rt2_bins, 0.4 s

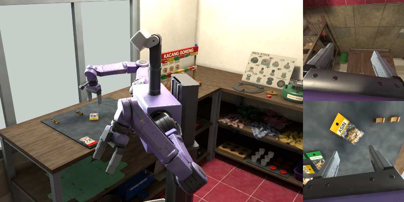R 317 -533 879, -5 -8 -100, 67 -74 2, 74. L 356 444 1031, 47 17 -87, -34 94 0, 94. Base. Camera 426 1337 1621, -24 -90 -37, -97 26 1

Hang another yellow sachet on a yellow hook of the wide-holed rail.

0 132 133 118 122 133 184 54 128 128 128 128 128 128 0 128 128 128
